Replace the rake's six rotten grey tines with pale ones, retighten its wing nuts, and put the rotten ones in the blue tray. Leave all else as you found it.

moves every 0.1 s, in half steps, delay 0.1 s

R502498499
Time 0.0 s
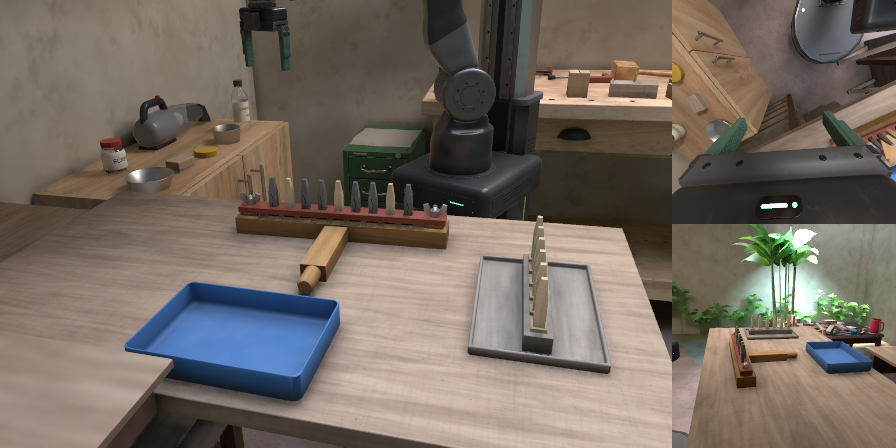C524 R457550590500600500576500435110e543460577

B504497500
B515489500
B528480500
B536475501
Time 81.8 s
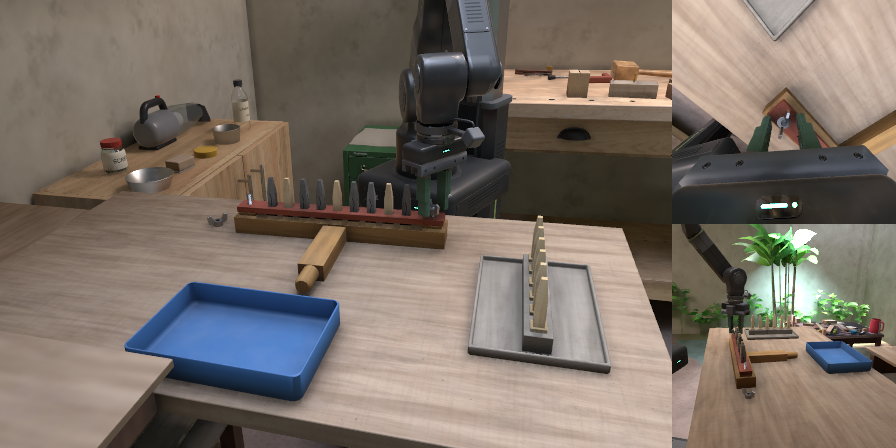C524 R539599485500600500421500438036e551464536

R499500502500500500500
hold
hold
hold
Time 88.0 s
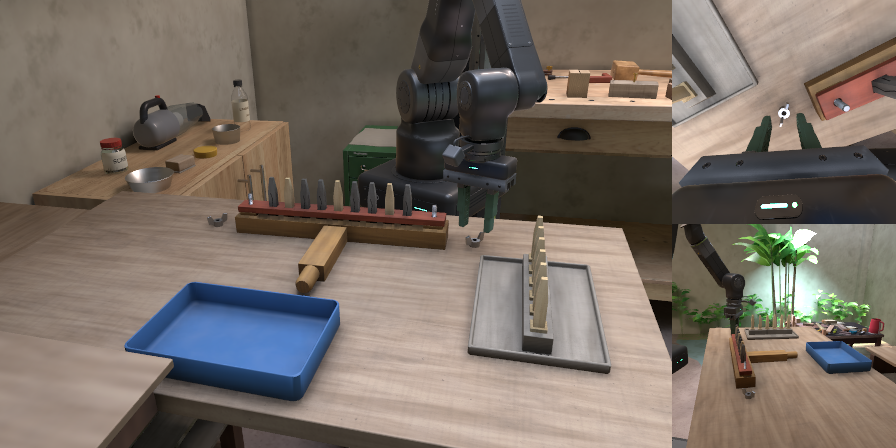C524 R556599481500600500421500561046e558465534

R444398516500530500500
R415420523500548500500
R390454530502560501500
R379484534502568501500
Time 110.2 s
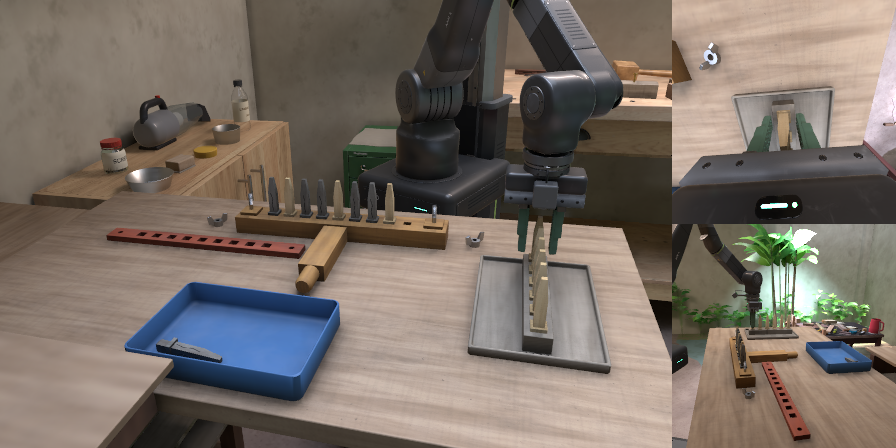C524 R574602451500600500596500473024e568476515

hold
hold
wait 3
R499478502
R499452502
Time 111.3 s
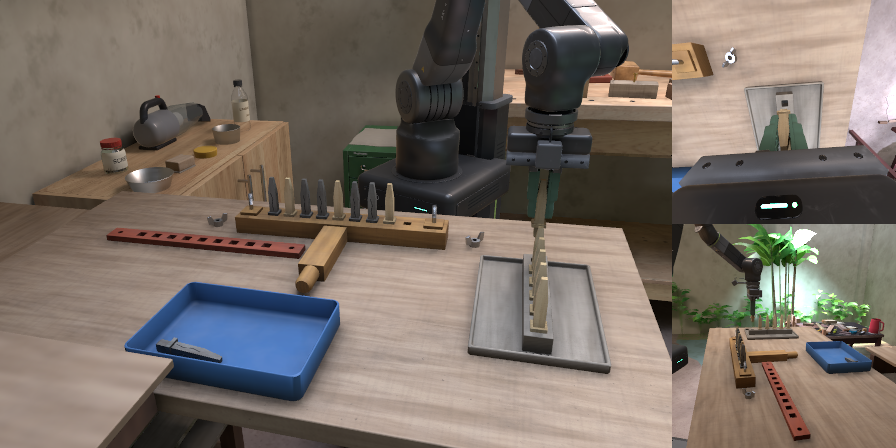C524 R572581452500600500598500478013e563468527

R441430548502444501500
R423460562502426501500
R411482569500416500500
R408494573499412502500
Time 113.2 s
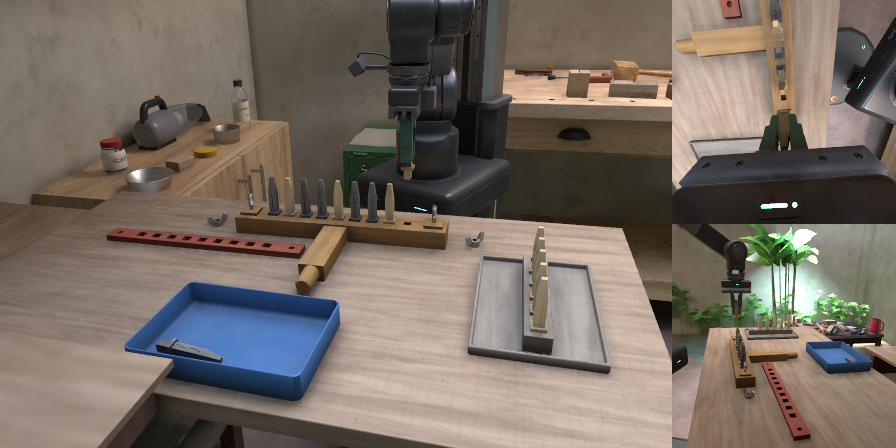C524 R527575488500600500526500597013e547458557

R500500500
hold
hold
R499534502
R499570502
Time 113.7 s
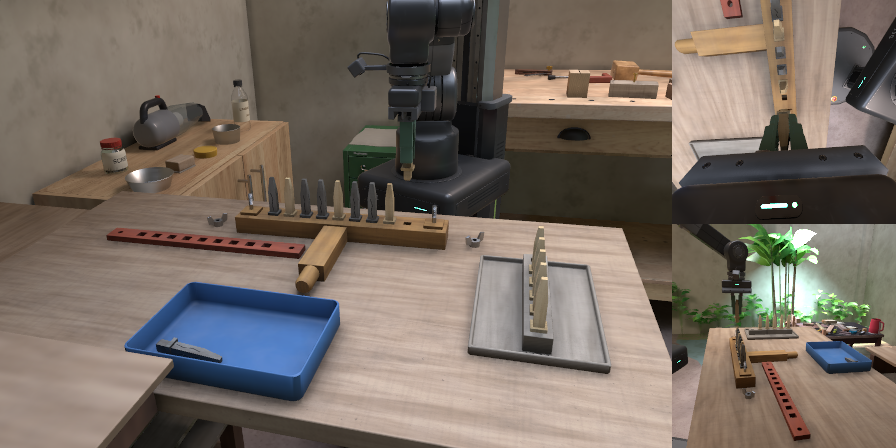C524 R527576488500600500526500597013e547459555

R500588500
R499584502
R499564502
R499544502
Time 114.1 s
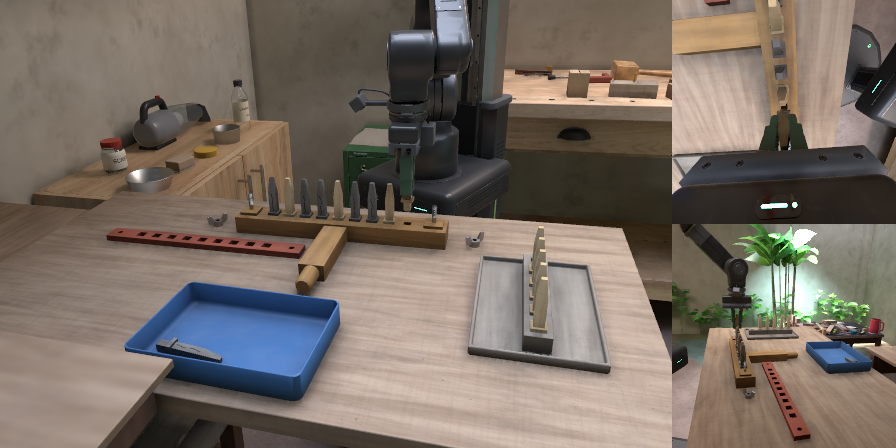C524 R527594488500600500526500597013e546462540

R499532502
R499528502
R499516502
R499504502
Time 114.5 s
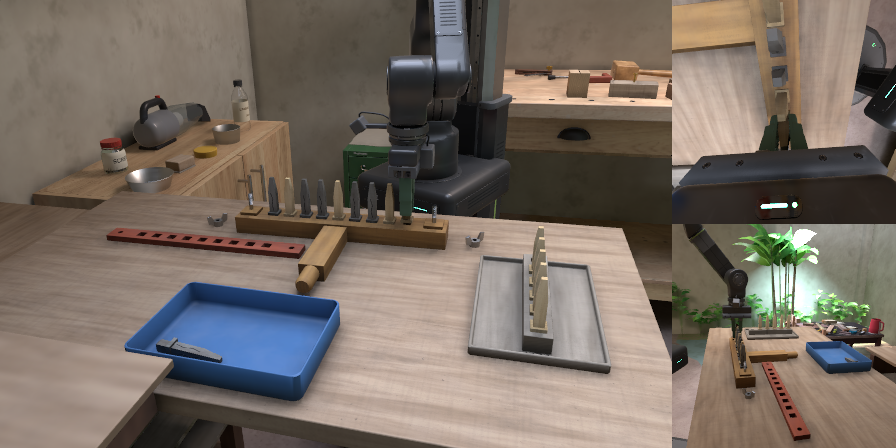C524 R527601488500600500526500597013e546464534

hold
hold
R499500502500500500521
hold
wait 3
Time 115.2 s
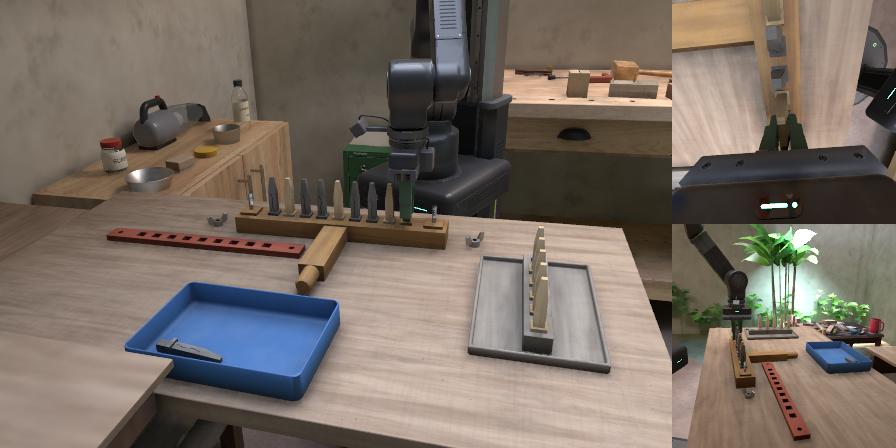C524 R527601488500600500526500597017e546464534

hold
hold
hold
R499468502
R493436502
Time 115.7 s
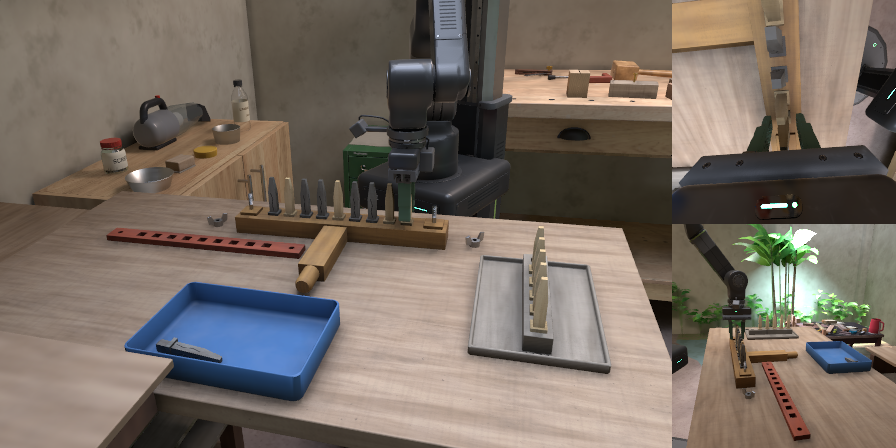C524 R527601488500600500526500597034e546464537

R466422510
R437430518
R428456520
R438482516
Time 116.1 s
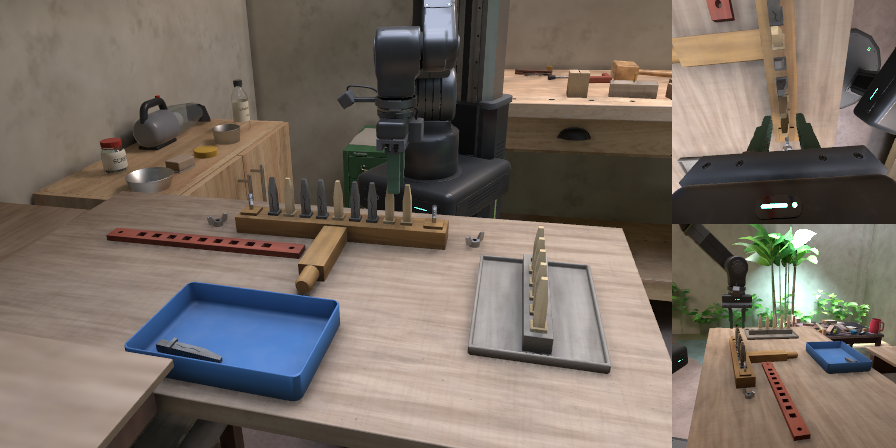C524 R518586490500600499526501597034e543460549

R464496509
R486500505
hold
hold
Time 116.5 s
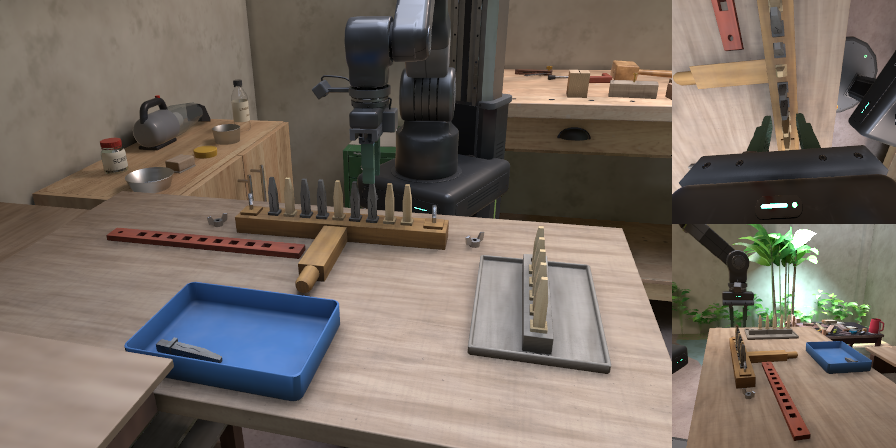C524 R512585492500600500526500597034e542460549

R502522501
R502546501
R500562500500502500500
R499564502
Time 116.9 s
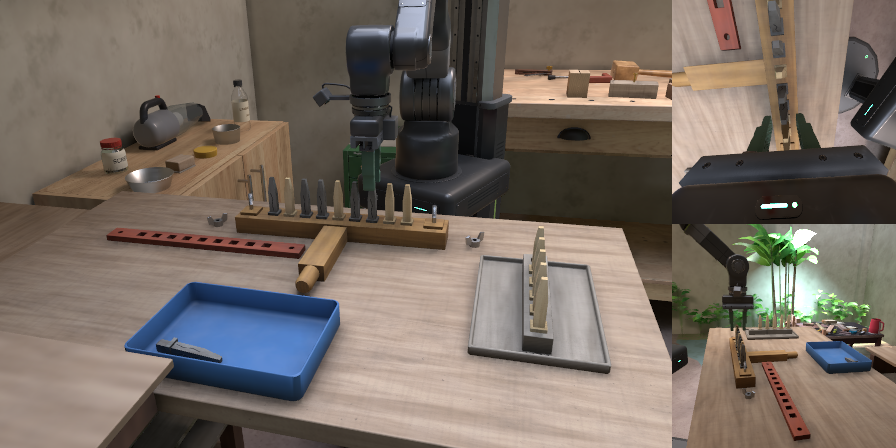C524 R512591492500600500526500597034e540462542

R499550502
R501532502
R501516502
hold
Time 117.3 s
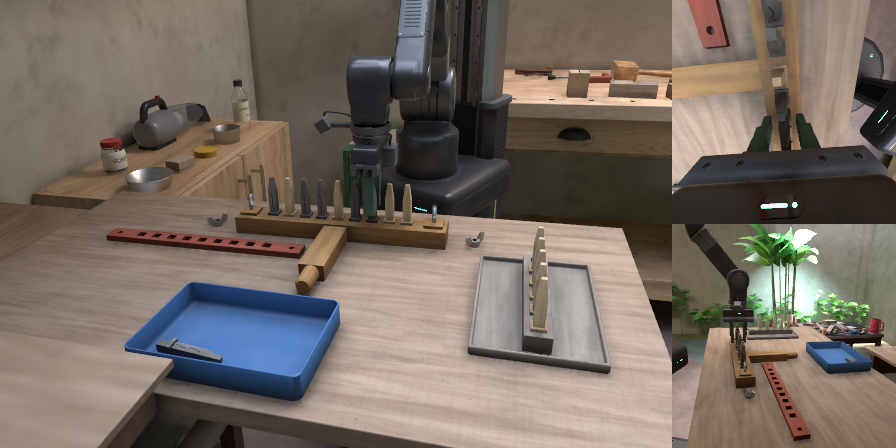C524 R512601492500600500527500596034e539465535

hold
hold
R500498500500500500466
hold
hold
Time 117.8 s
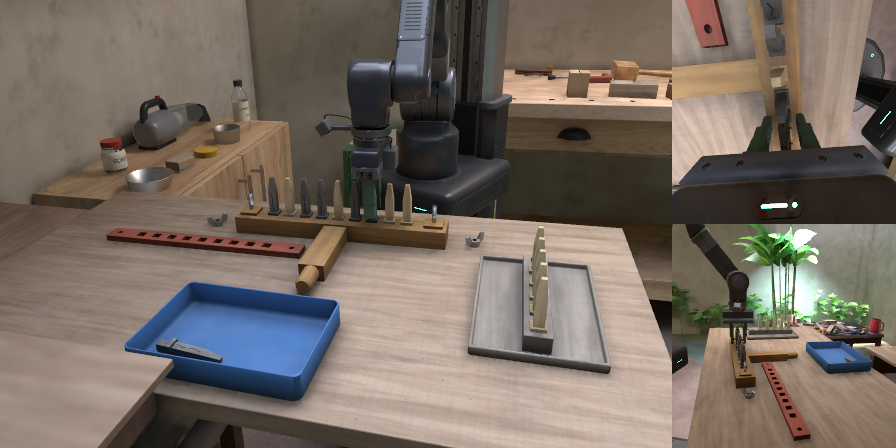C524 R512601492500600500527500596034e539465535

hold
hold
R499500502
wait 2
R499476502
R499448502
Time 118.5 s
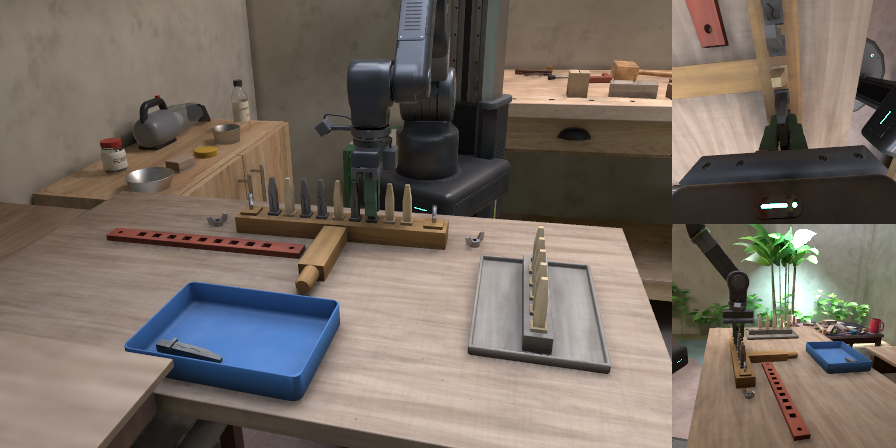C524 R512601492500600500527500596013e539464536

R500414500
R495394495501500502500
R476396475502500509500
R455414451505500514500
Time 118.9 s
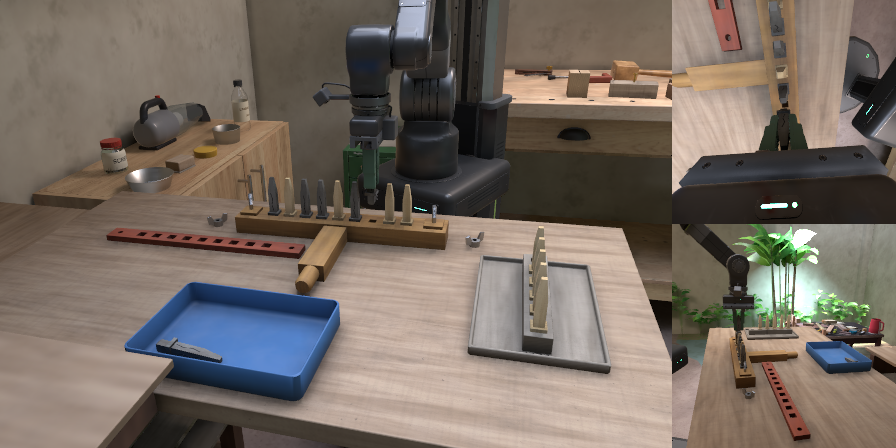C524 R511582491499600500526500596013e543459551

R435450427507500521500
R421482410508500525500
R416502403507502529500
R416508403507502529500
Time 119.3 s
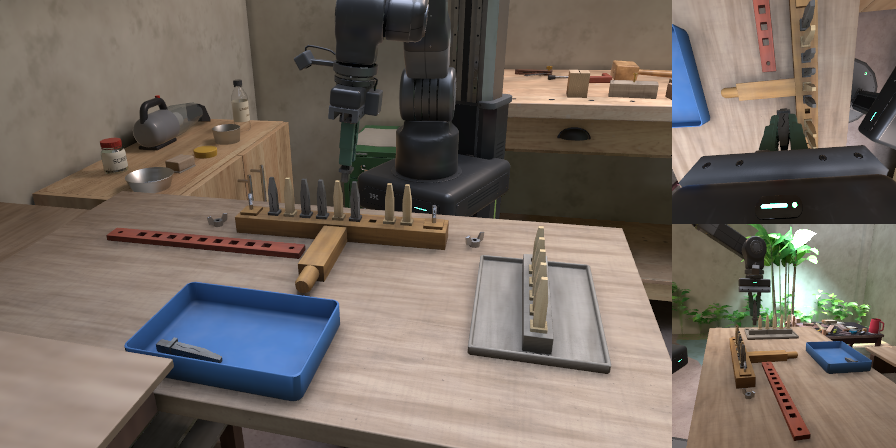C524 R497572474484599505527500596013e539464537

R416510405507500529500
R415510407507500529500
R416508405507500529500
R416508405507500529500
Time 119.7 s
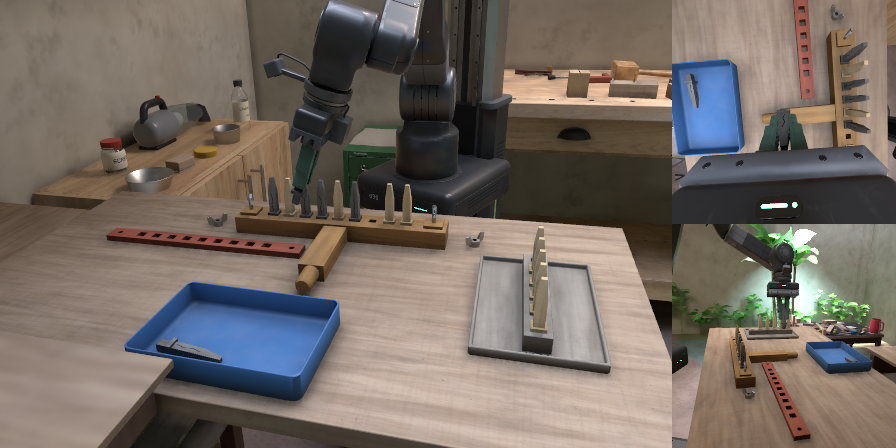C524 R479574454464593511528499596013e533474516

R416508405507500529500
R417508407507500529500
R417512407507500529500
R419520408507500529500
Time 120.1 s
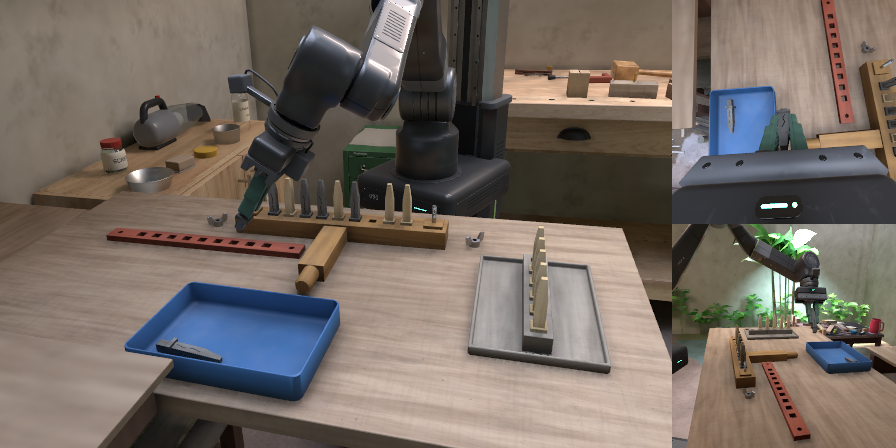C524 R461575433447583516528499596013e526491497

R427542418505500526500
R440564432504500522500
R460572458502500515500
R480568480
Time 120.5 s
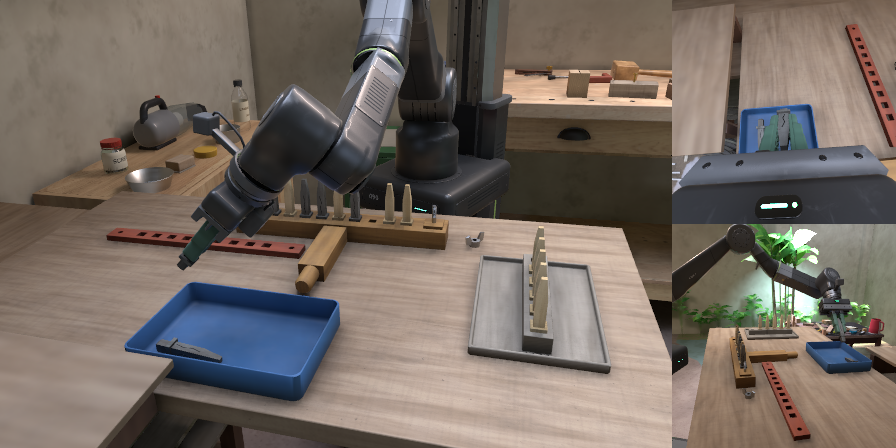C524 R447585417434572521529499596013e521513482

R493540496499498502500
hold
hold
hold
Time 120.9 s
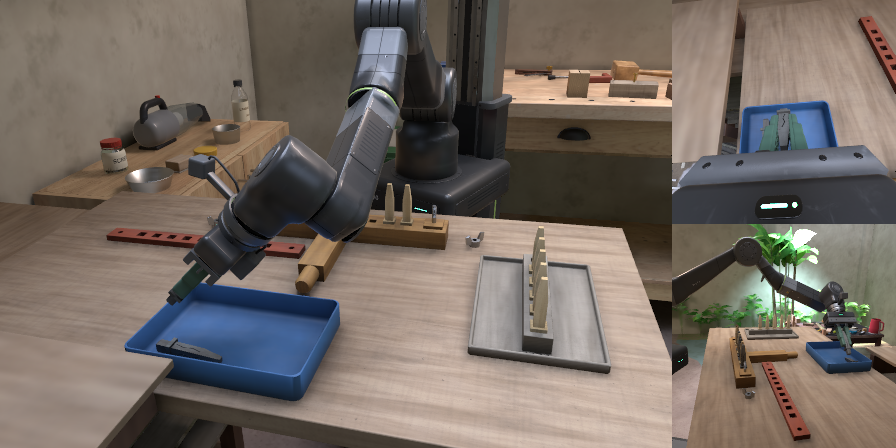C524 R446593415432571520529500596013e520516481

hold
hold
hold
R501498504
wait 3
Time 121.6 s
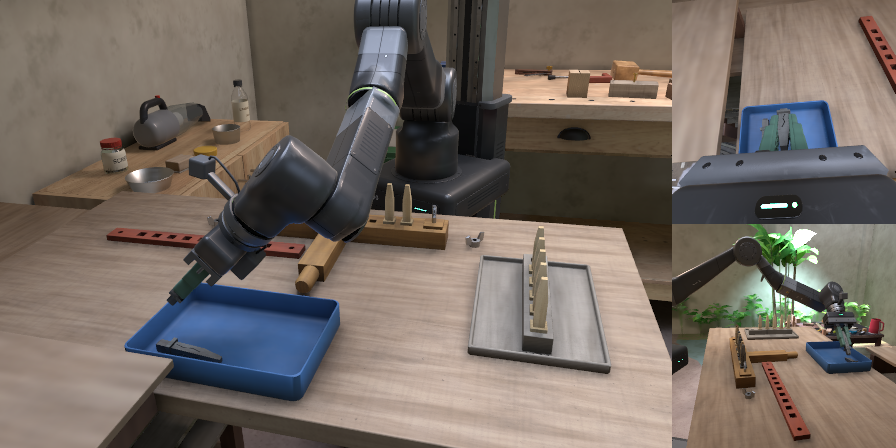C524 R446593415432571520529500596013e520516481

R499530504
R499558504
R499560502
R499542502
R499522504
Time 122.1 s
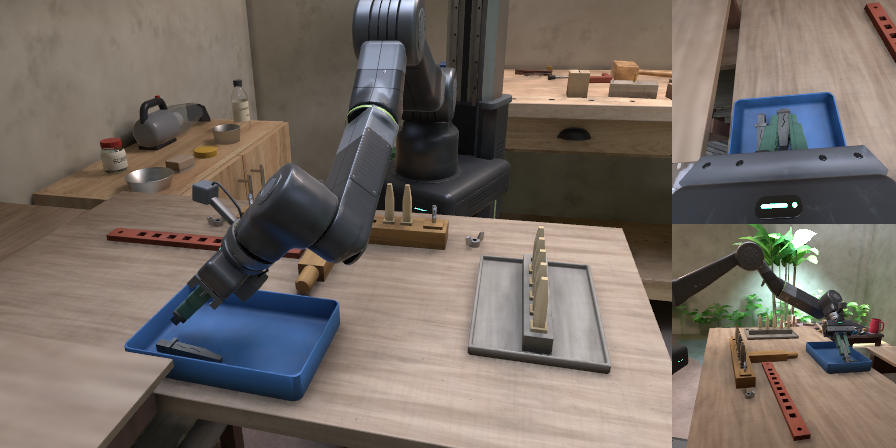C524 R446603415432571520529500596013e519522478

hold
hold
R501498502
R501498502500500500513
hold
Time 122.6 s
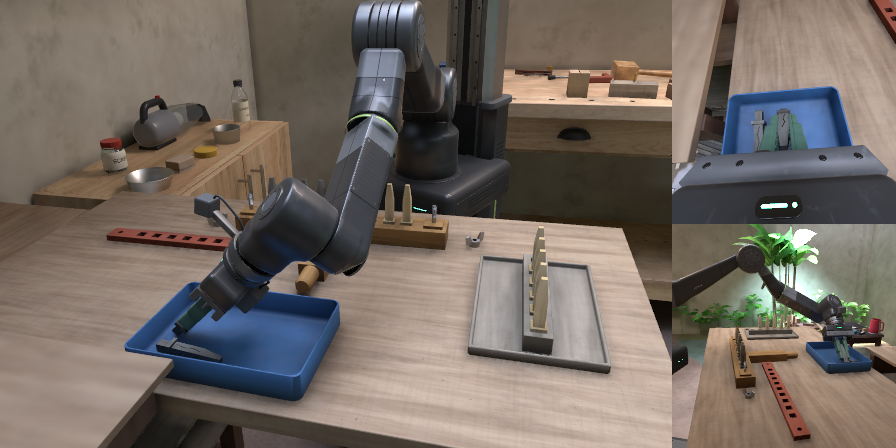C524 R446605416432571520529500596013e519522478

hold
hold
hold
hold
hold
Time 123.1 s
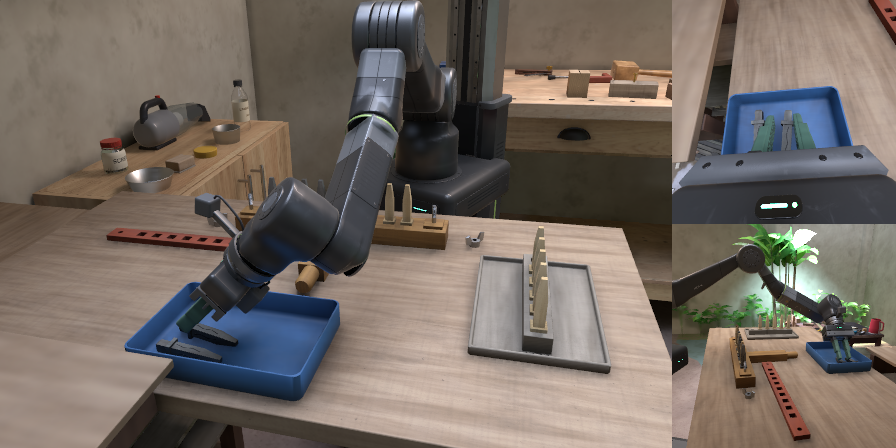C524 R446605416432571520529500596026e519522478

hold
R502468501495500488508
R508436502491500473500
R521406506488506461500
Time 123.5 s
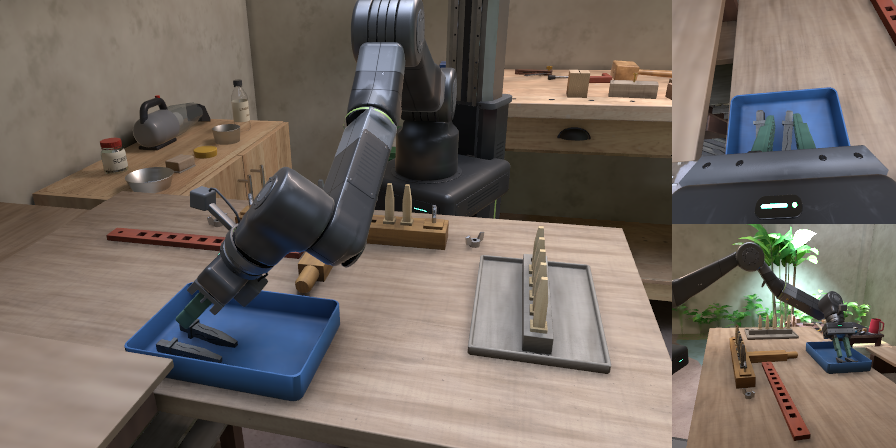C524 R446599415439577518529500596026e518517481

R541402509487512457500
R571414515484522458500
R596438522487532465500
R613466526490538477500
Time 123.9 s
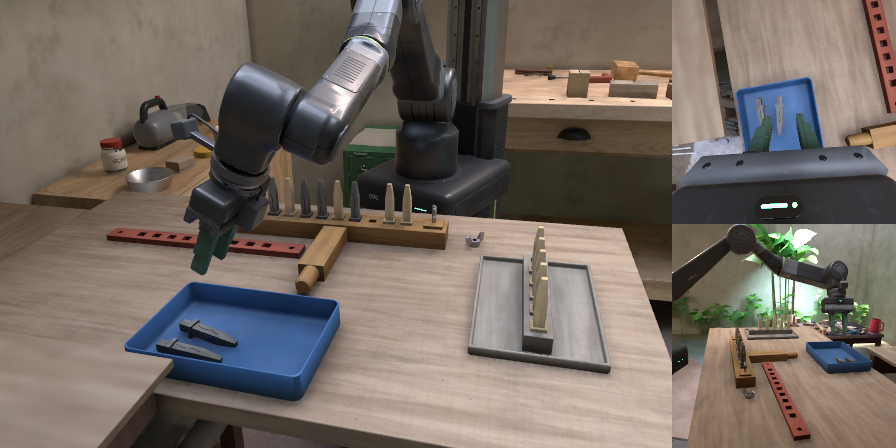C524 R460581418466593515543501590034e521504488

R621488528492542485500
R624498531492546490500
R624500531494546490500
R622502531494544490500
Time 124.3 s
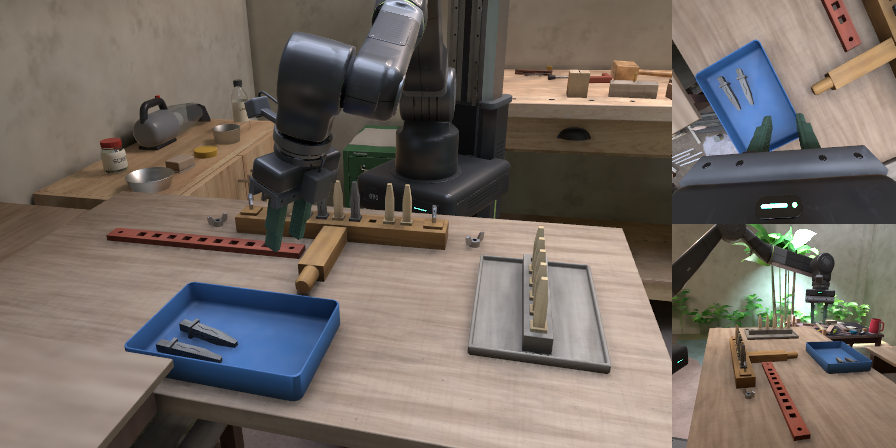C524 R486580424480596518569501572034e531493494

R622502531492544492500
R622500531491544494500
R621498528491544494500
R621500528491544494500
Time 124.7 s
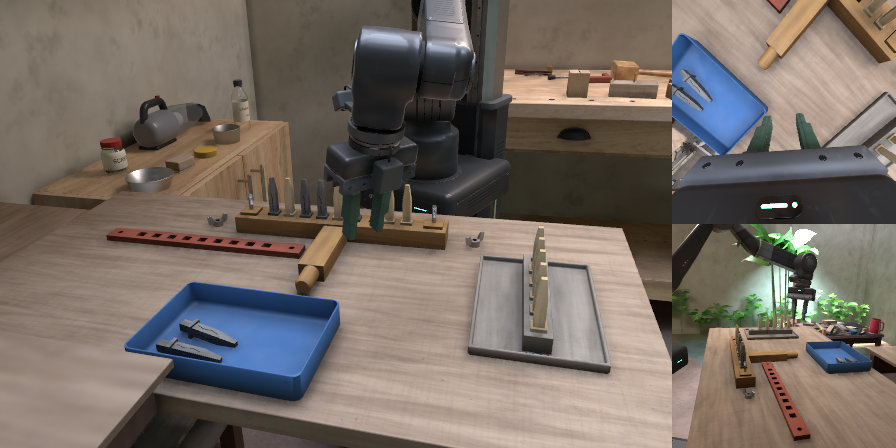C524 R512580429490598516589501546034e541485501

R619500528491544494500
R619500528489544495500
R619500528488544497500
R619498528488544497500
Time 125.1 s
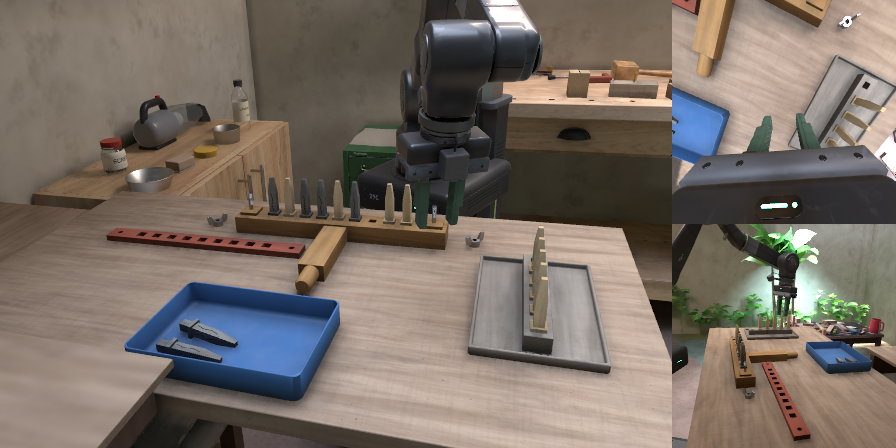C524 R538581435498599510599501515034e551478509

R617498527490544497500
R615500527490544499500
R611506526489542501500
R590514520492532500500
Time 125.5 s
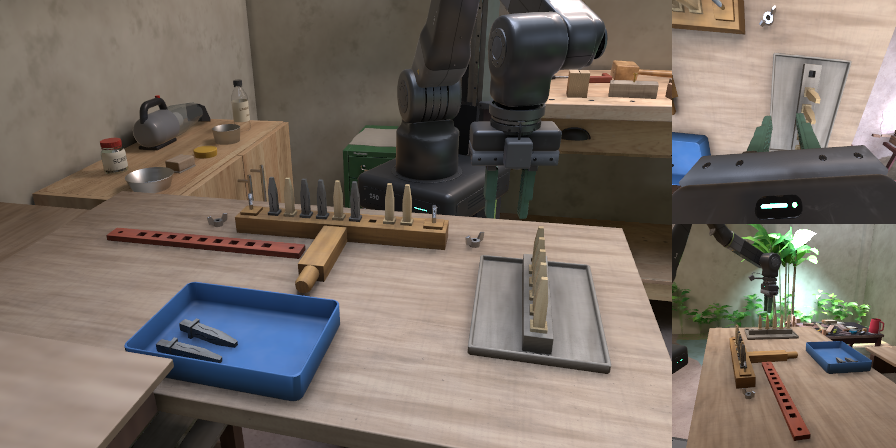C524 R563581440499600503598501483034e561474517

R560520514494522498500
R529516508496512499500
hold
hold
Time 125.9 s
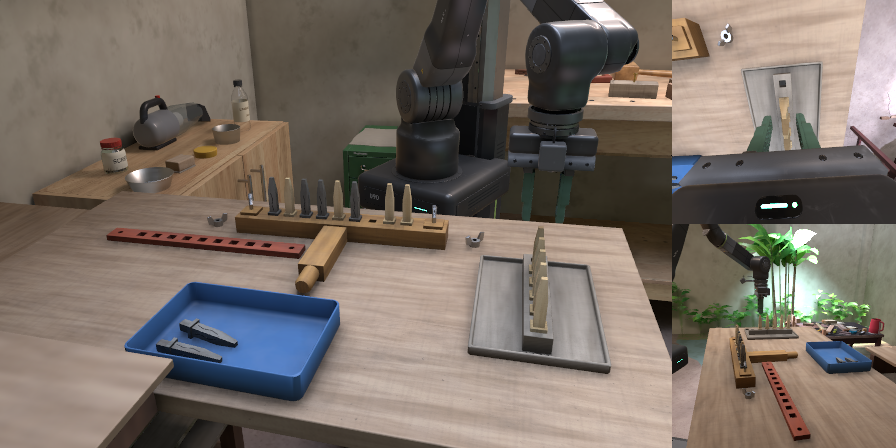C524 R571585442500600500596500472034e565474518

hold
hold
R499522502
R499548502
R499566502
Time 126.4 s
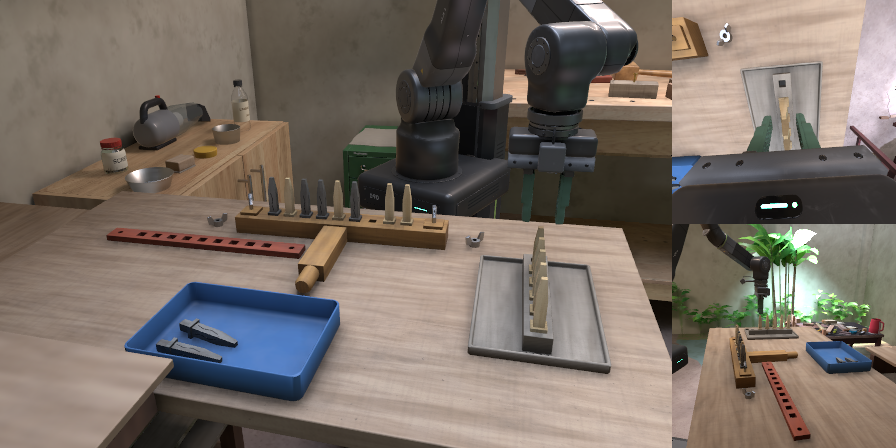C524 R571588442500600500596500472034e565475516

R499566502
R498552501
R498534501
R499516504
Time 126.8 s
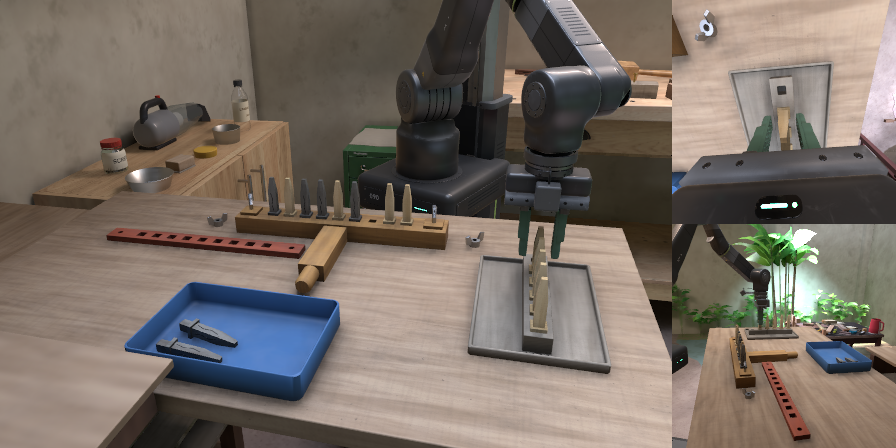C524 R571600442500600500596500472034e567480510

hold
hold
hold
R499498502500500500466
hold
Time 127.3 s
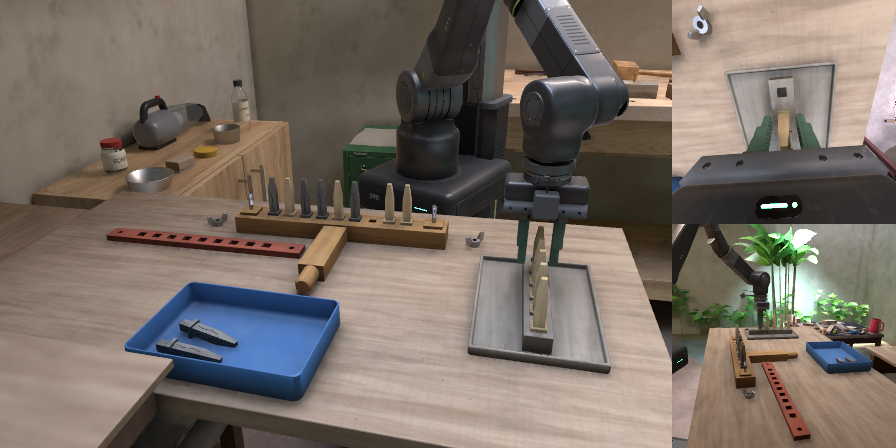C524 R571602442500600500596500473034e567480510

hold
hold
hold
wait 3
R499476502
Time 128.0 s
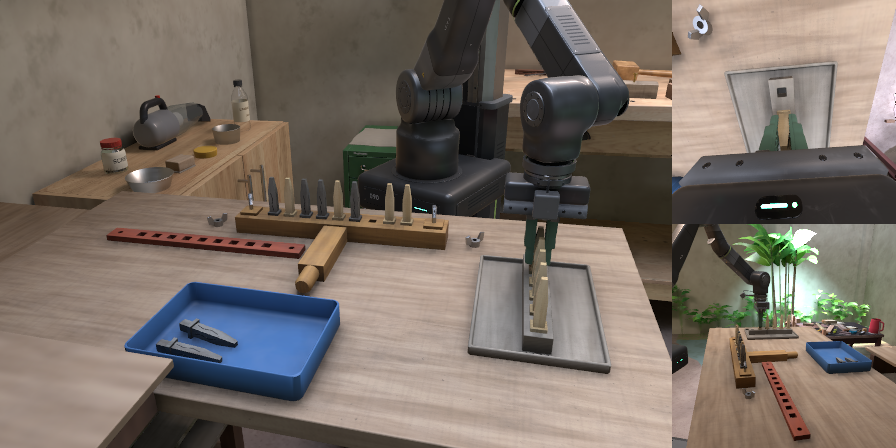C524 R571602442500600500596500473013e567480510

R499448502
R498416501
R494396507500496500500
R478392521500482500500
